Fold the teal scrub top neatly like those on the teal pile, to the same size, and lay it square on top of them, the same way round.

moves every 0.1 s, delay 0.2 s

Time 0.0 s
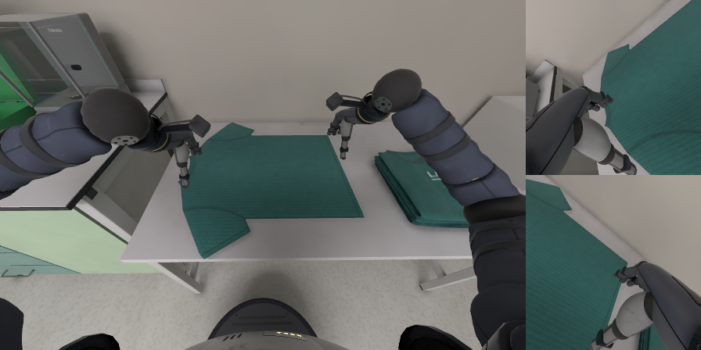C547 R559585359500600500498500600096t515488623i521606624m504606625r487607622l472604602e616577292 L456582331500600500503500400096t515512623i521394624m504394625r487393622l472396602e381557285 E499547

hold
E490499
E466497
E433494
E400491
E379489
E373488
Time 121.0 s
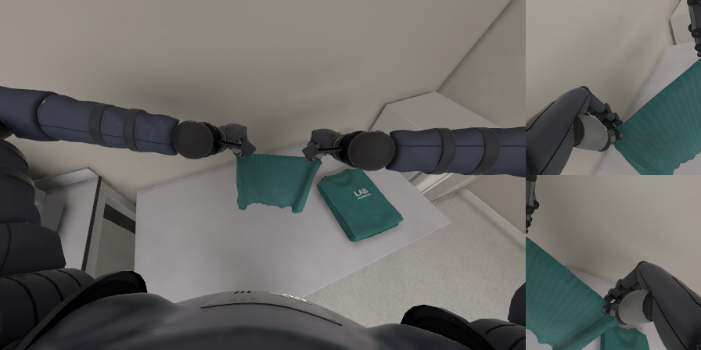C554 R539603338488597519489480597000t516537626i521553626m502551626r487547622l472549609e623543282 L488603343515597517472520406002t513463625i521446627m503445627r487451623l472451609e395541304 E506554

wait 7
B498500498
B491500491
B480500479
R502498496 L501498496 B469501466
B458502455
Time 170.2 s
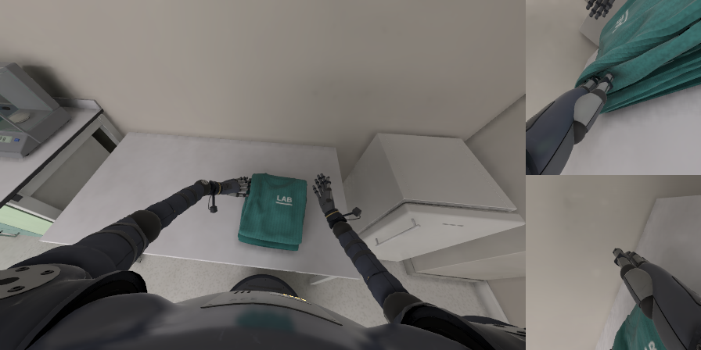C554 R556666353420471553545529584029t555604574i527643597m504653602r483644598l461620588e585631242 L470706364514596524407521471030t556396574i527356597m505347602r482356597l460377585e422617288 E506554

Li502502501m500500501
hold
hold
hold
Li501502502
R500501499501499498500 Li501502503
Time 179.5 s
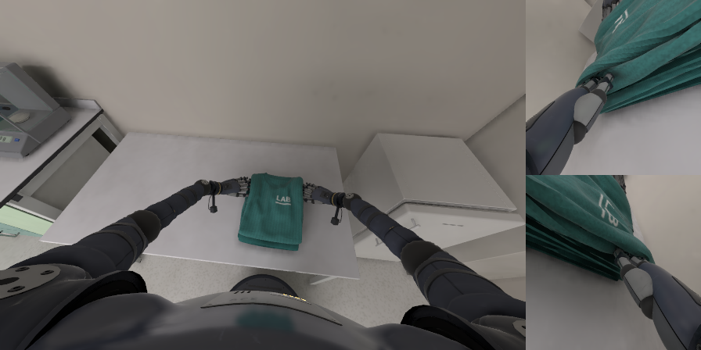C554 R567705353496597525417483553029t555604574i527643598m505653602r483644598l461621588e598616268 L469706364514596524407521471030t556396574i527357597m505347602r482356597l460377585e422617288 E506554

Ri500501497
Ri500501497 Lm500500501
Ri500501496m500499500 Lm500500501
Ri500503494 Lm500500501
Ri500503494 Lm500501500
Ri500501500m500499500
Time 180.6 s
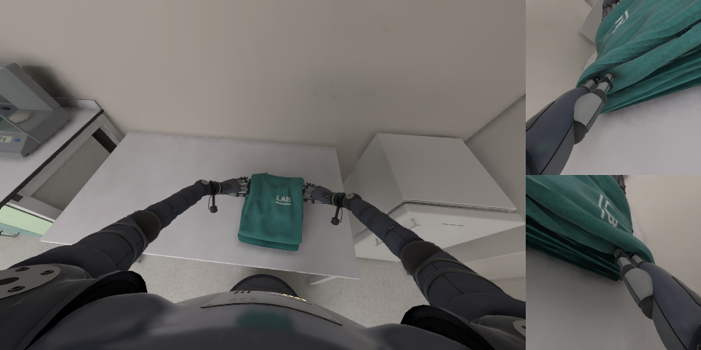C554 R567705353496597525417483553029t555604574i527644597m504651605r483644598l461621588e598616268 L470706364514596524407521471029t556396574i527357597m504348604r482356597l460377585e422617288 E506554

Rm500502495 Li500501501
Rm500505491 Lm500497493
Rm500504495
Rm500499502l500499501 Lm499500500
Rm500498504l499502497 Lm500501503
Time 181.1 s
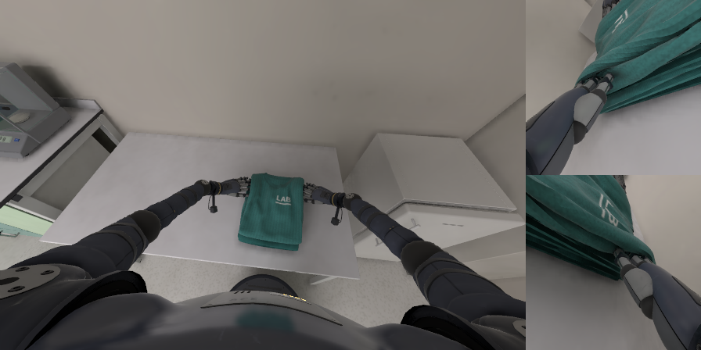C554 R567705353496597524417483553031t555604574i527644597m504655598r483644598l461621588e598616268 L469706363514596524407521471031t556396574i527356596m504345598r482356597l460377585e422617288 E506554

Rm500498504 Lm500502505
Rm500500501 Lm500502504
Li501502502m500501502
Ri500499500
Li501502502
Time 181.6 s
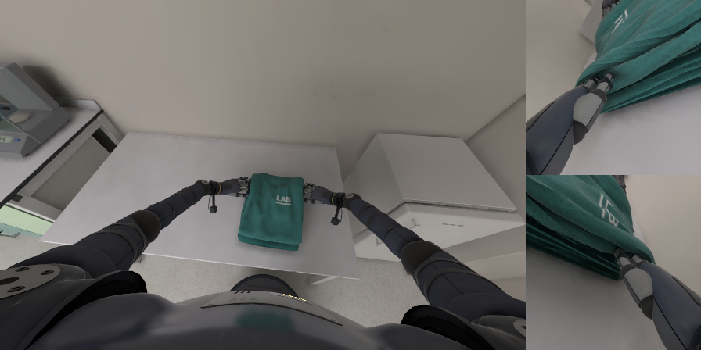C554 R567705353496597524417483553030t555604574i527644597m504654602r483644598l460621588e598616268 L470706364514596524407521471030t556396574i527356597m504347602r482356597l460377585e422617288 E506554

hold
Rl500502497
Ri500501500
L502501500
L504501500
L506501500
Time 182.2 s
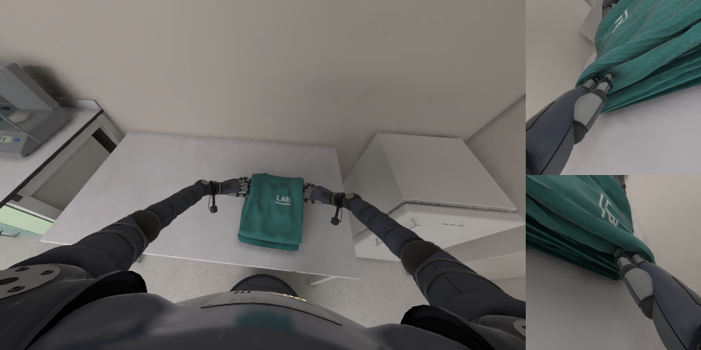C554 R567705353496597524417483553030t555604574i527644596m504654602r483644598l461621588e598616268 L470706364514596524407521471030t556396574i527357596m504347602r482356597l460377585e422617288 E506554

L506501499i501502502
Ri500500499 L506501499m501500500
hold
Ri501500500 L503501500i501501502
L502500500
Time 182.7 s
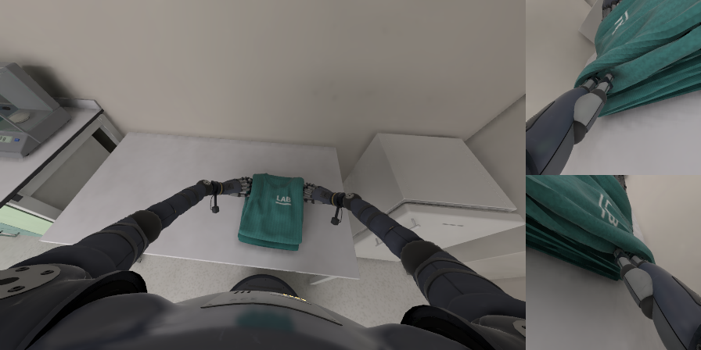C554 R567705353496597524417483553030t555604574i526644597m504654602r483644598l461621588e598616268 L472706363514596524407521470030t556396574i526357597m504347602r482356597l460377585e423617288 E506554

Ri500500501 L501499500
L500499500i501501501
L500499500
Ri500501498 L498499501
L496499501i501500500
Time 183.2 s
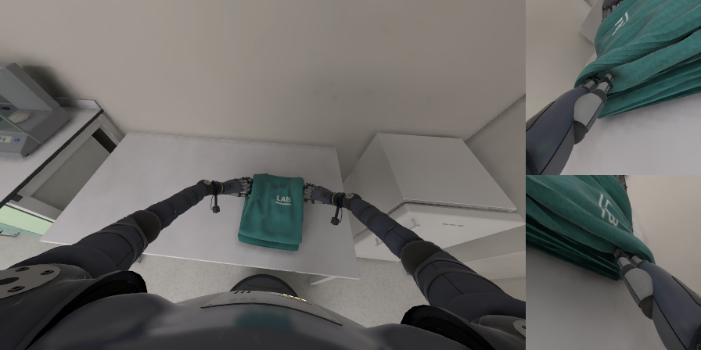C554 R567705353496597524417483553030t555604574i527644597m504654602r483644598l461621588e598616268 L472705363514596524407521470030t556396574i526358598m505347602r482356597l460377585e422617288 E506554

L493499501m499500500
Ri500501498 L491499501i501500499
L489499501i500500499
L488499501i499499499
Ri500501498 L488500501
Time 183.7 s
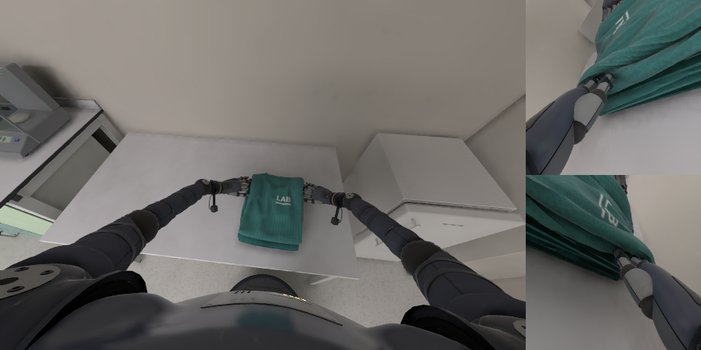C554 R567705353496597524417483553029t555604574i526642599m504654602r483644598l461621588e598616268 L469705364513596524407520471030t556396574i528358598m504347602r482356597l460377585e420616288 E506554

Ri500500498 L488500501
Ri501502496 L488499501
L487499501
Ri501503495 L488499501
Ri501503494 L489498501
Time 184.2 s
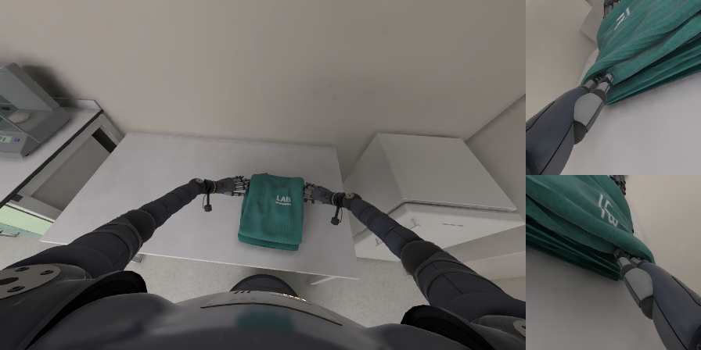C554 R567705353496597525417483553029t555604574i526642599m504654602r483644598l461621588e598616268 L462704364514596524407520471030t556396574i527356597m504347602r482356597l460377585e418615287 E506554

R500499500i501504492 L490497501
R500498500i501505491 L489497500
R502498500i500502496l500499501 L489496498
R504498500i500498503l499502497 L489495497
R507498500i500498504 L490494497e491500494
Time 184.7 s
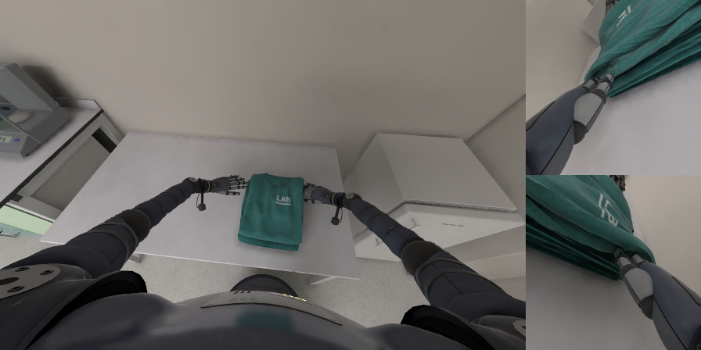C554 R567705353496597524417483553031t555604574i527646592m504654602r483644598l461621588e599615268 L456703364513596524407520471030t556396574i527356597m504347602r482356597l460377585e415614286 E506554

R509499499i500497504 L490494497
R511500499 L491494497
R512500499 L492494497
R512499499l500502497 L493494497
R512499498 L494494496
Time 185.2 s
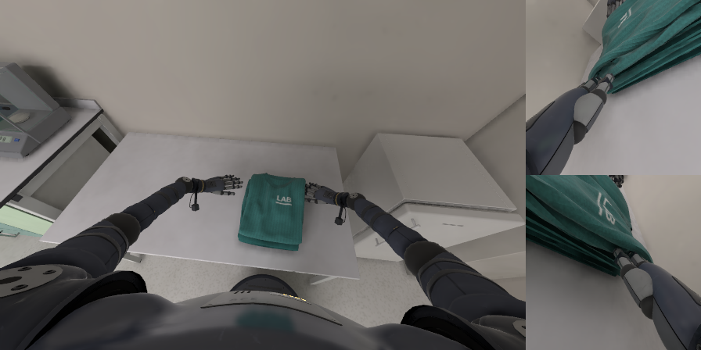C554 R572705352496597524417483553030t555604574i527643596m504654602r483644598l460621588e600615267 L451700363513596524407520471030t556396574i527356597m504347602r482356597l460377585e409613283 E506554

R512500498 L493493496
R511499498 L493493495
R510499499 L493493495
R509498499 L494493495
R508496498 L494492495
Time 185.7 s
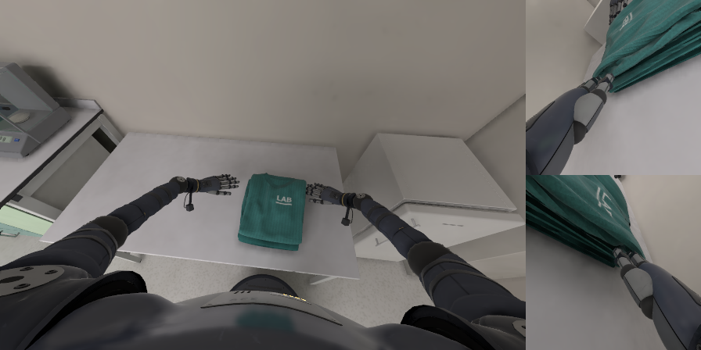C554 R578704352496597524417483553030t555604574i527643597m504654602r483644598l461620588e602614267 L447696361513596524407520471030t556396574i527356597m504347602r482356597l460377585e403611280 E506554

R508495497 L494492495
R507493495 L495492494
R506491493 L495492494
R506489492 L495492494
R506487491 L495491493
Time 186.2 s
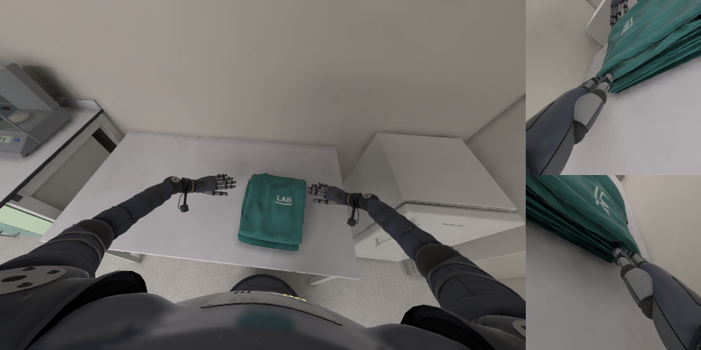C554 R582701350496597524417483553030t555604574i527643597m504654602r483644598l461620588e607612263 L444692358513596524407520471030t556396574i527356597m504347602r482356597l460377585e397608277 E506554

R506486490 L496491493
R505485489 L496491493
R505484489 L497490492
R505483489 L497490492
R504483489 L497490492
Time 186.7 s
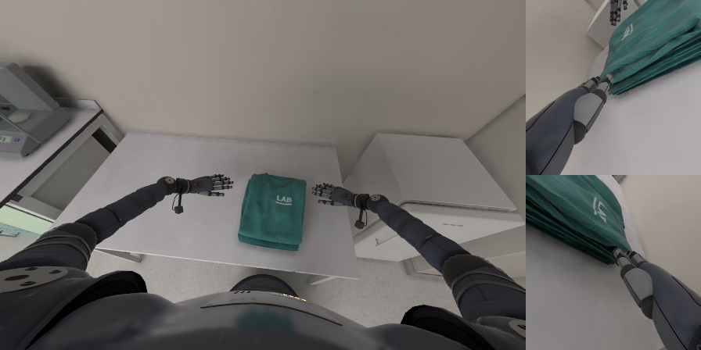C554 R585694345496597524417484553030t555604574i527643597m504654602r483644598l461620588e616607256 L441687354513596524407520471030t556396574i527356597m504347602r482356597l460377585e391604273 E506554

R502488492 L498493494
R501495496
hold
hold
hold
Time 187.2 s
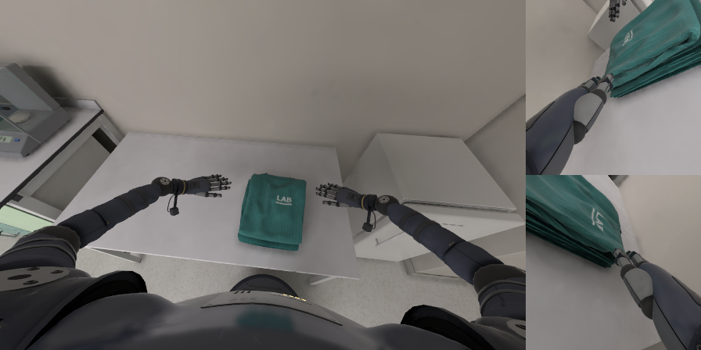C554 R587688341496597524417483553030t555604574i527643597m504654602r483644598l461621588e621603253 L441683351513596524407520471030t556396574i527356597m504347602r482356597l460377585e388602272 E506554

hold
R488501506500500502500 L517501504499500499500
R476503511500501504500 L534503509498499497500
R471505512499501505500 L540506511498498496500
R474505512499501505500 L537507510498497495500
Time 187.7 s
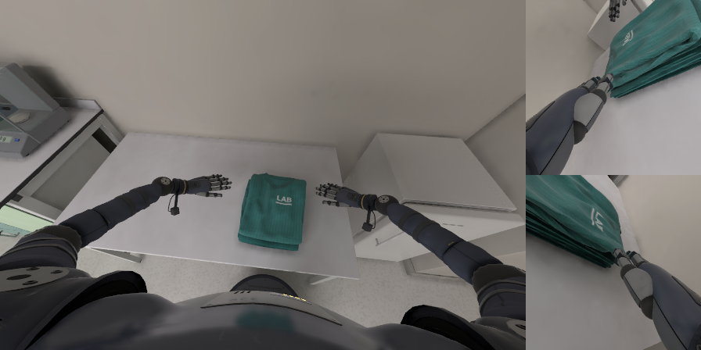C554 R583688343494597525417482553030t555604574i527643597m504654602r483644598l461621588e619605256 L446684353515596523407521470030t556396574i527356597m504347602r482356597l460377585e391604275 E506554

R475505510499501506500 L535507508497497495500
R475505508499501506500 L533508506497497495500
R477505508499501506500l500499501 L530509506498497495500
R480506508499501506500l499502497 L528509506498497495500
R482507507499501506500 L525509505497497495500
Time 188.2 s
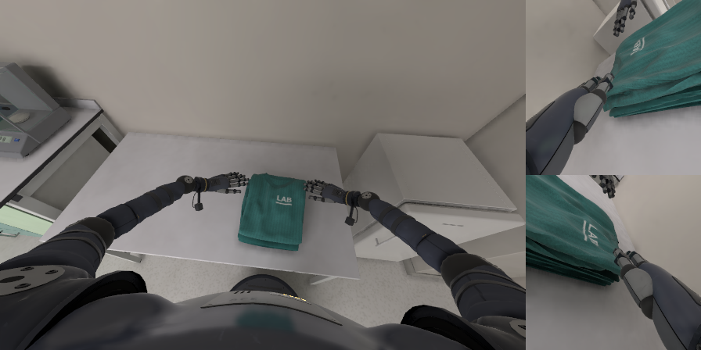C554 R569691348484596522421474555030t555604574i527643597m504654602r483644598l461621588e610611261 L465688357522596519411528464030t556396574i527356597m504347602r482356597l460377585e403611281 E506554

R483507505499501506500 L523510503497498495500
R484508504500501505500 L521511502498498496500
R485510504500501504500 L520513502499498497500
R487511505l500502497 L518514503499499498500
R490512505500500501500 L515515503
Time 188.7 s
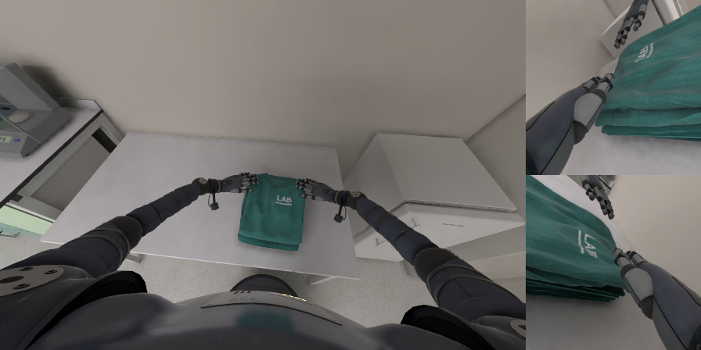C554 R559695351475594521425467557030t555604574i527643597m504654602r483644598l460621588e601616265 L479694359530594516415534459030t556396574i527356597m504347602r482356597l460377585e416617283 E506554

R493512504 L511514503
R495512502 L507513502
R497510501 L504510501
R499509500 L501509500
R500508500 L499508500
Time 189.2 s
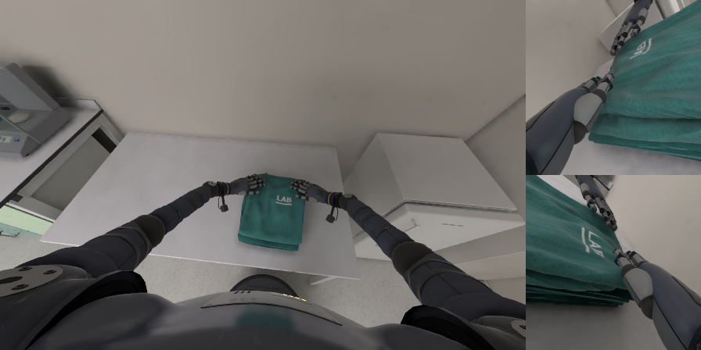C554 R554702353473594521426466557030t555604574i527643597m504654602r483644598l461620588e592619269 L485702360531594515416534458030t556396574i527356597m504347602r482356597l460377585e427620286 E506554

R500507500 L500507500
hold
hold
hold
hold
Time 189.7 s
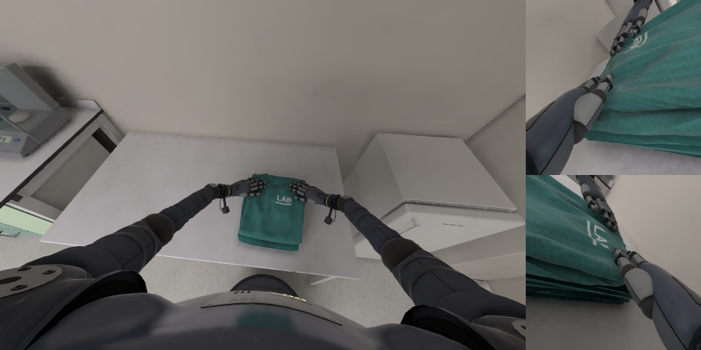C554 R554705353473594521426465557030t555604574i527643597m504654602r483644598l461620588e589619270 L485705360531594515416534458030t556396574i527356597m504347602r482356597l460377585e430620287 E506554

R500503500 L500503500
R500505500 L500505500
R499504500 L499504500
R499503500 L499503500
hold
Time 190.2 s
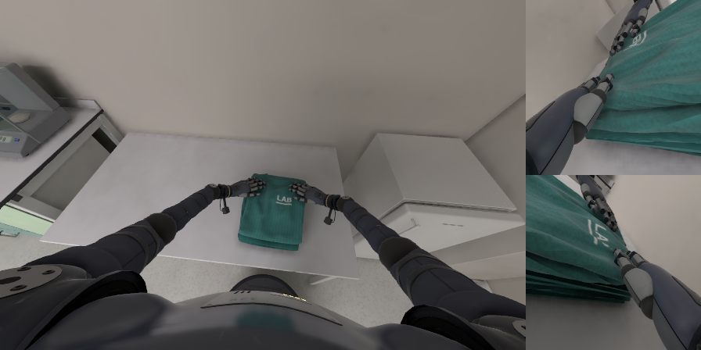C554 R554706353473594522426466557030t555604574i527643597m504654602r483645598l461621588e587619271 L485706361531594515416534458030t556396574i527356597m504347602r482356597l460377585e432620287 E506554

R498501500l499503496 L499500500
R498501500m500499501 L498500501
R497501501l499503495 L497501501
R497501502l500500499 L497500501
R496500502r499500499 L497500501
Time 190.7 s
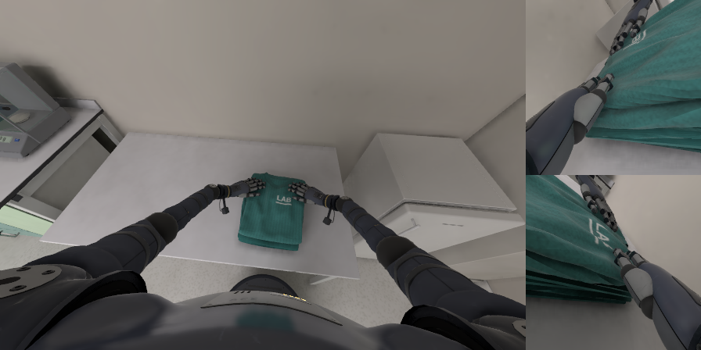C554 R553707353473594522426465557030t555604574i527643596m504654602r483645598l460622587e586619272 L484707361531594515416534458030t556396574i527356597m504347602r482355597l461377585e433620288 E506554

R495500502l500499500 L496500501
R495500502i499500501l499503495 L496500501
R495500503l499504494 L495500501
R495500503r500500501l499505493 L496500501
R497500502l500504493 L497500501
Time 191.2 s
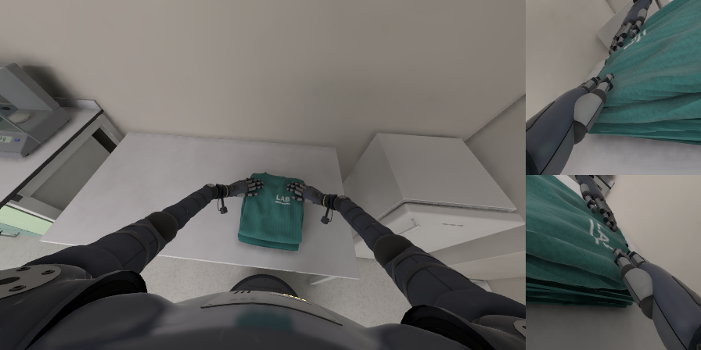C554 R551707354473594522426465557030t555604574i527644597m504653602r482645597l460621588e584619273 L482707361531594515416534458030t556396574i527356597m504347602r482355597l461377585e432620288 E506554

Rl500500499
hold
hold
Rl500502497
Ri501500500l499503496
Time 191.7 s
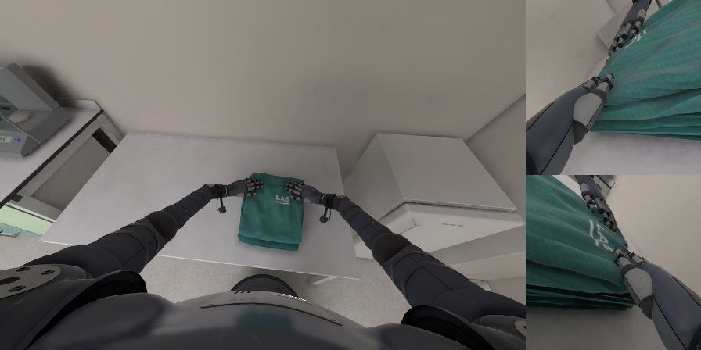C554 R550707355473594522426465557029t555604574i526643597m504653602r482645598l461620589e584619274 L481707361531594515416534458030t556396574i527356597m504347602r482355597l461377585e432619288 E506554

Rl499504495
R500501500l499503496
hold
Rl500499500
Rl500499501
Rl500502497
Rl499504495
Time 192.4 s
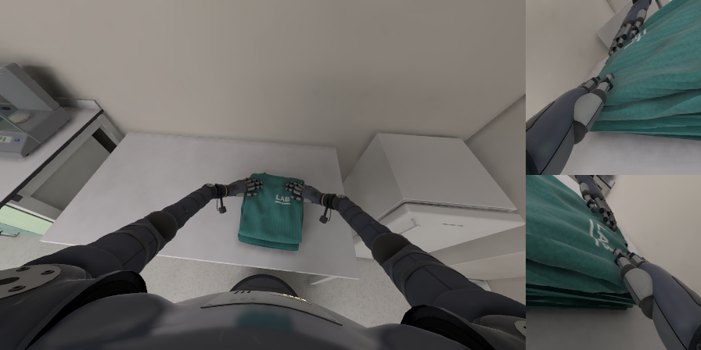C554 R550707355473594522426465557030t555604574i527644597m504653602r482645598l461619590e584619274 L481707361531594515416534458030t556396574i527356597m504347602r482355597l461377585e432619288 E506554

Rl499504494
R498500501l499503495 L499500500
R497500501l500499500 L498500500
R497500502 L497500500
R496500502i500500499l500499501 L497500500
R496500502l499504495 L498500501
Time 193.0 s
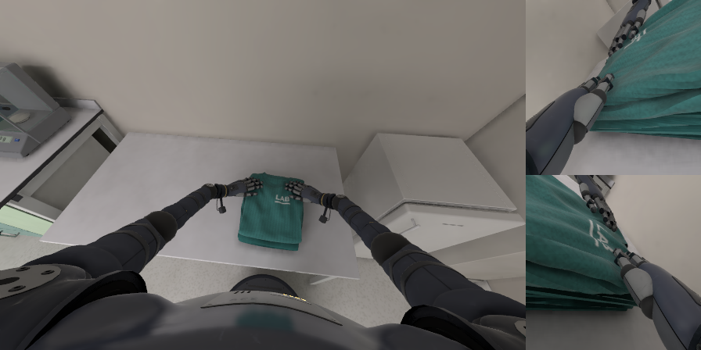C554 R550707355473594522426465557030t555604574i527644597m504653602r482645598l461620589e583619274 L481707361531594515416534458030t556396574i527356597m504347602r482355597l461377585e432619288 E506554

R496501501l499505493 L498500501
R496501501i499500500l499505493 L498500500
R497500501l500503496 L497500500
R498500501i500500501l500499500 Lr501500500
hold
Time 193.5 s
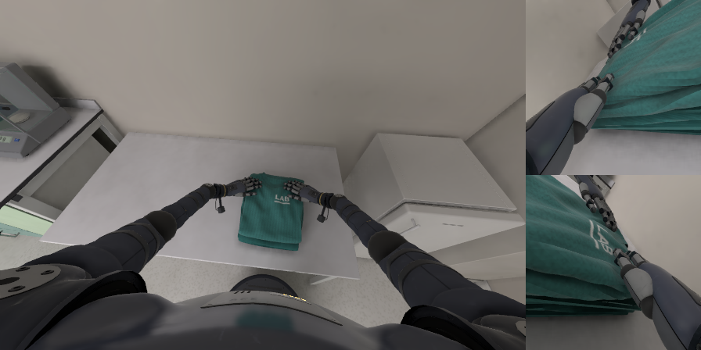C554 R547707356473594521426465557030t555604574i527644596m504653602r482645598l460622587e581619275 L480707362531594515416534458030t556396574i527356597m504347602r482355597l461377585e432619288 E506554

R500500500l500499501
Rl500504495 Lr500500501
Rl499505494
Rl499505493
Rl499503496
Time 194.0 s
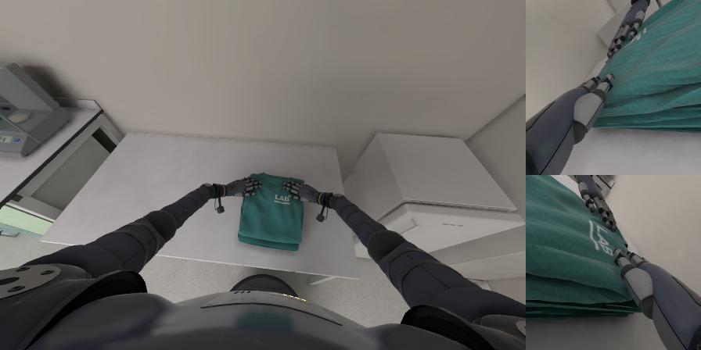C554 R547707356473594521426465557030t555604574i527644597m504653602r482645598l461620589e581619275 L479707362531594515416534458030t556396574i527356597m504347602r483355597l461377585e432619289 E506554

Rl500499500
Lr499500500
Rl500499501
Rl499503496
Rl499504495
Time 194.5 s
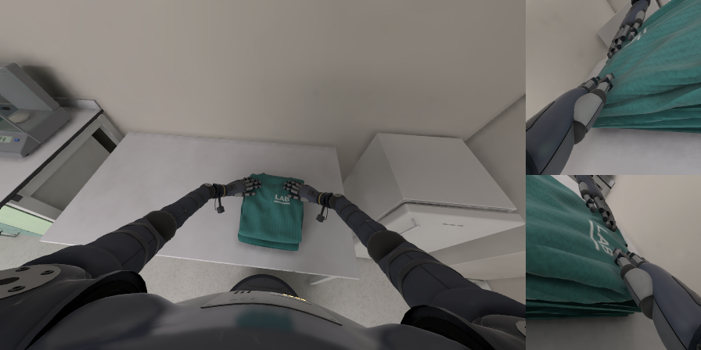C554 R547707356473594521426466557030t555604574i527644597m504653602r482645598l461619590e581619275 L479707362531594515416534458030t556396574i527356597m504347602r482355597l461377585e432619289 E506554

Rl499504494
Ri500499500l500503496
hold
Rl500499501 Lr500501500
Rl499502497
hold
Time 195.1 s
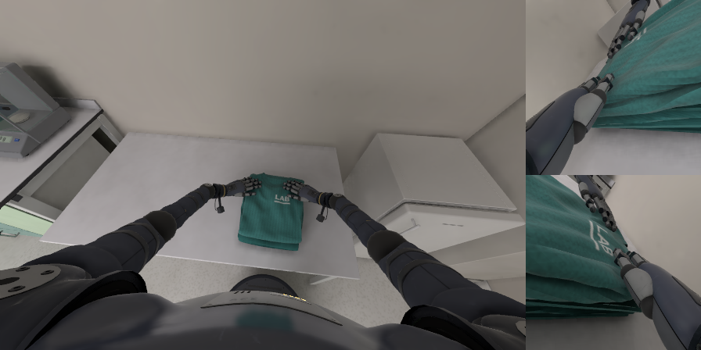C554 R547707356473594521426466557029t555604574i527643597m504653602r482645598l461620588e581619275 L479707362531594515416534458030t556396574i527356597m504347602r482355597l461377585e432619289 E506554

hold
hold
Rl500502497
Lr500500501
hold
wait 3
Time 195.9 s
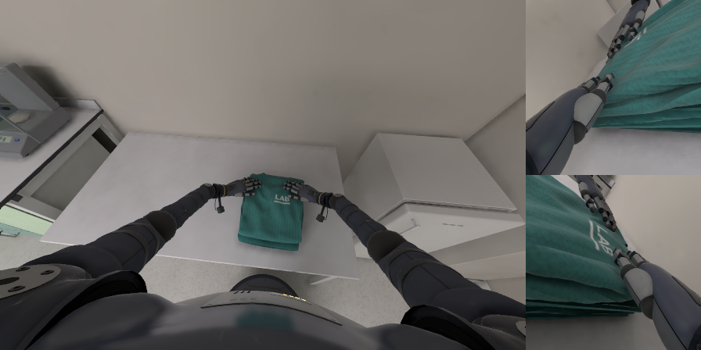C554 R547707356473594521426466557029t555604574i527643596m504653602r482645598l461620588e581619275 L479707362531594515416534458030t556396574i527356597m504347602r482355598l461377585e432619289 E506554

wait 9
Lr500501500
hold
R500499500 L500499500
R500497500 L500497500r500500499
R500495500 L500495500
R500492500 L499492500r500500501
R500488500 L499488500r500501502
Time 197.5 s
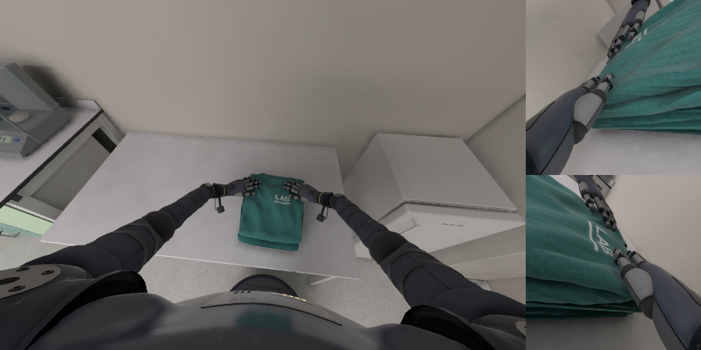C554 R547706356473594521426466557029t555604574i527643597m504653602r482645598l461621588e583619274 L480705362531594515416534458030t556396574i527356597m504347602r482356597l461377585e430619288 E506554

R503482499 L498482499r500500501
R504477497 L495478498
R506474496 L493474497r500499499
R508473495e528491487 L491473496
R510474494 L489474496
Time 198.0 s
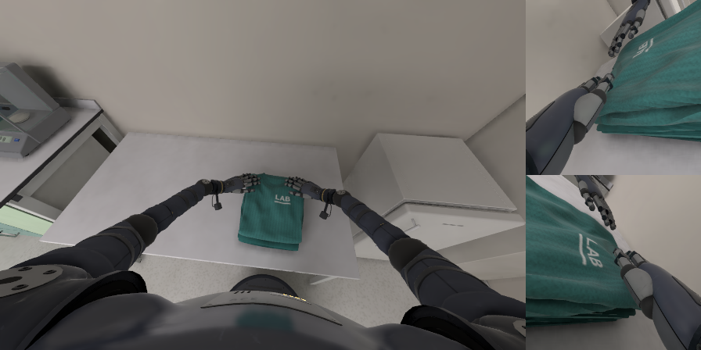C554 R549695355473594521425466557029t555604574i527643597m504653602r482645598l461621588e596617269 L477695361531594515416534458030t556396574i527356597m504347602r482356598l461377585e417617284 E506554

R510476492 L489476495
R511477491 L488477494e476490491
R513477489 L486478492
R515477487 L484478490
R516478485 L482477488
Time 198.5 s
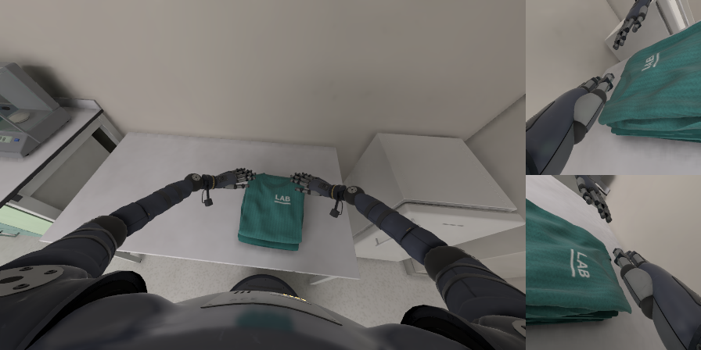C554 R555682351473594522426466557029t555604574i527643597m504653602r482645598l461621588e610610262 L471682358531594515416534458030t556396574i527356597m504347602r482355597l461377585e402610280 E506554

R518478484l500499500 L481478487
R520478483 L479479486
R521479481l499502497 L478480485
R522480479l499504495 L476480484
R523481477 L475480483
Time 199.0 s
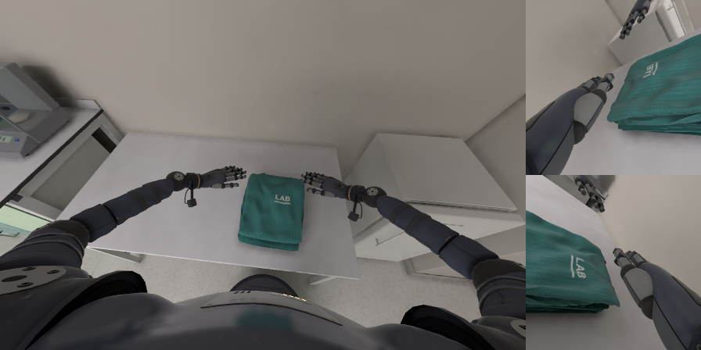C554 R565670342473594522426466557029t555604574i527643597m504653602r482645598l461618591e623600253 L460670351531594515416534458030t556396574i527356597m504347602r482355597l461377585e388601273 E506554

R524481476 L474481481
R526481474 L472481480
R524484477 L474484481
R513491487 L486491489
hold
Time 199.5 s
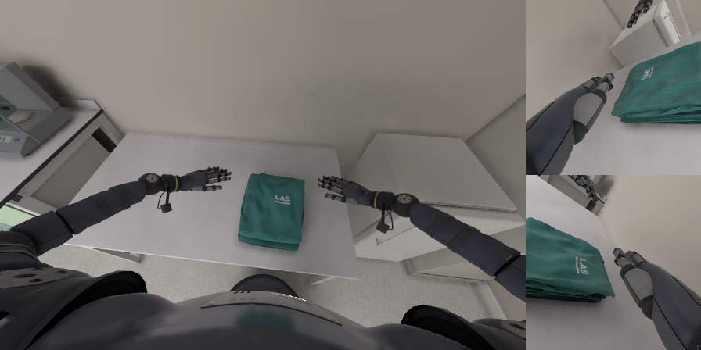C554 R579660329473594522426466557029t555604574i527643597m504653602r482645598l460620589e633588240 L446659341531594516416534458030t556396574i527356597m504347602r482355597l461377585e376589263 E506554

L500501502
hold
hold
hold
R501500498 L500499498
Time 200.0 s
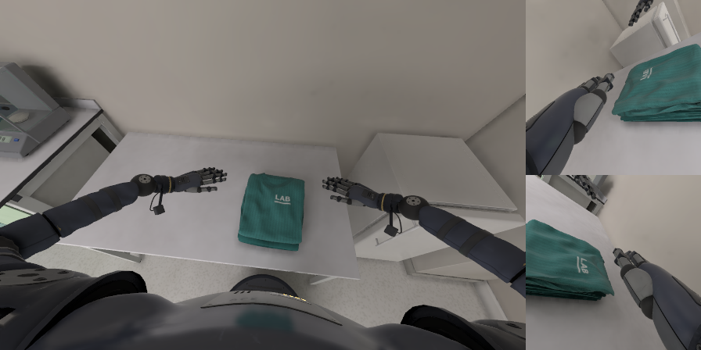C554 R579659328473594521426466557029t555604574i527643597m504653602r482645598l460620588e634587239 L445659340531594515416534458030t556396574i527356597m504347602r482355597l461377585e375588262 E506554

hold
hold
hold
Lt505503502i500503503m500501501
Lt521524515i498512512m500509508r501503504l500501501
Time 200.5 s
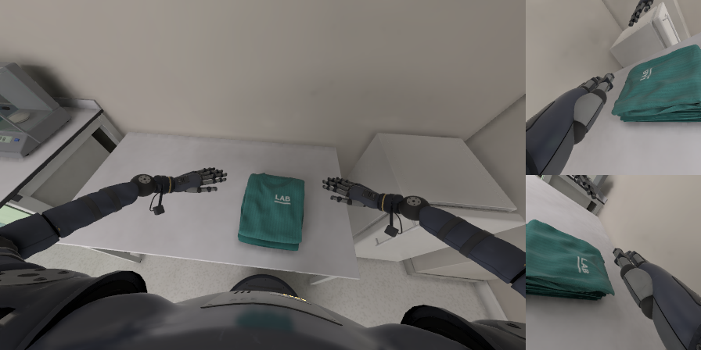C554 R580659328473594521425466557029t555604574i527643597m504653602r482645598l460621588e634587239 L445659340531594515416534458030t556396574i527356597m504347602r482355597l461377585e375588262 E506554

Lt519553533i496520518m500520516r502512511l502504505
Lt493580546i495528521m500530518r504527520l505508510
Lt448592536i496527516m500533513r504527517l509515514
Lt446567519m500527508r503520511l509515513
Lt461537503i499509504m500516504r501514506l506510508
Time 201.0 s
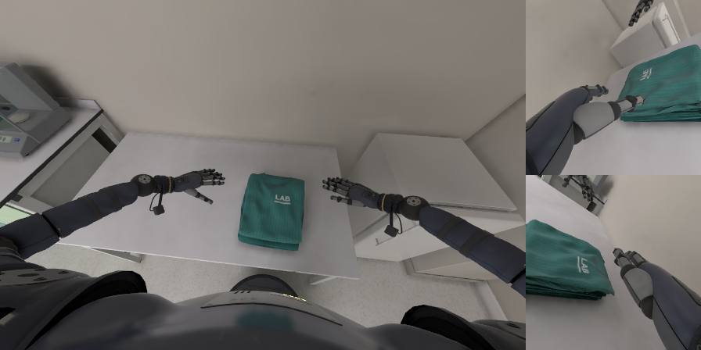C554 R580659328473594521425466557029t555604574i527643597m504653602r482645598l460621588e634587239 L445659340531594515416534458077t559473621i522385620m504378622r486379616l466385594e375588262 E506554

Lt486516497
Lt491506498
Rl501500500 Ll501500500
Rt506496502i500498503
Rt521476515i498493509m500492508r501497503
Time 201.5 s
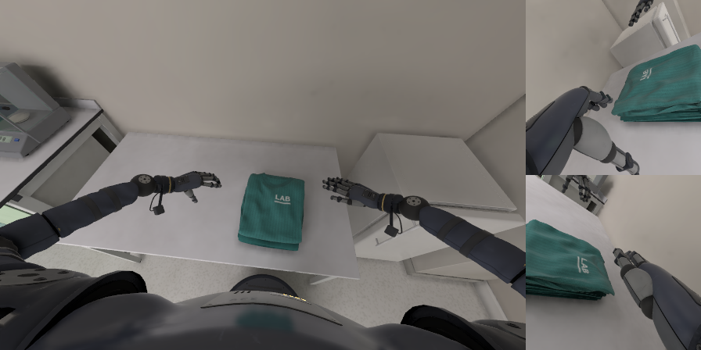C554 R580659328473594521425466557029t555604574i527643597m504653602r482645598l461621588e634587239 L445659340531594515416534458096t517512623i521394624m504393625r487392622l471395602e375588262 E506554

Rt520446534i496478520m500476518r503487512l501499501
Rt494420545i495469523m500470518r504476518l505493506
Rt448408537i496475516m500467514r504475517l509488510
Rt446433519i498483509m500478507r503475513l508492507
Rt461463503i499491504m500484503l505493505
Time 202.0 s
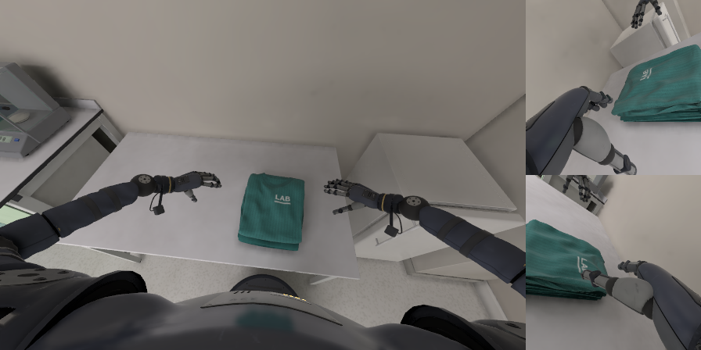C554 R580659328473594521425466557077t560527621i522615620m504622622r486623615l467611597e634587239 L445659340531594515416534458096t515512623i521394624m504393625r487393622l472395602e375588262 E506554

Rt486484497r501491503l502497502
Rt491494498
Rr500499500
hold
hold
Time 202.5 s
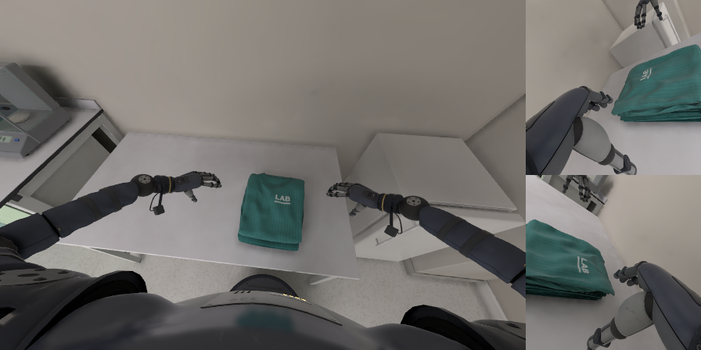C554 R580659328473594521425466557096t517488623i521606624m504606625r488607622l472604602e634587239 L445659340531594515416534458096t515512623i521394624m504393625r487393622l472395602e375588262 E506554

hold
hold
hold
hold
hold
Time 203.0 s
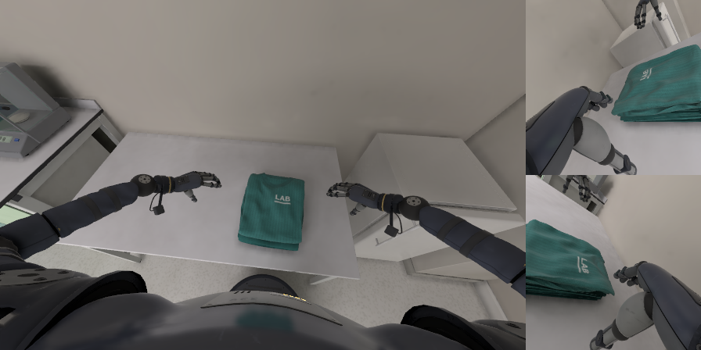C554 R580659328473594521425466557096t516488623i521606624m504606625r487607622l472604602e634587239 L445659340531594515416534458096t515512623i521394624m504393625r487393622l472395602e375588262 E506554

hold
hold
hold
hold
hold
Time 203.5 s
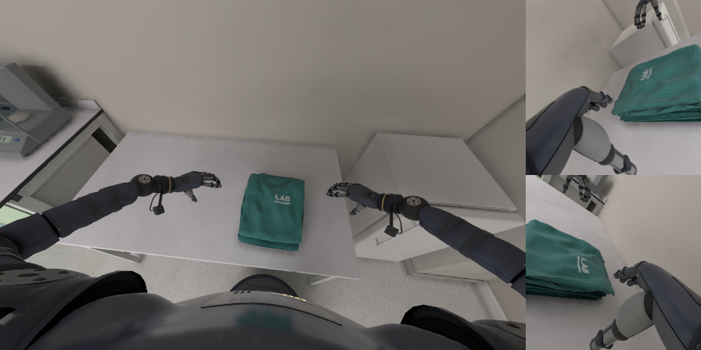C554 R580659328473594521425466557096t516488623i521606624m504606625r487607622l472604602e634587239 L445659340531594515416534458096t515512623i521394624m504393625r487393622l472395602e375588262 E506554

done
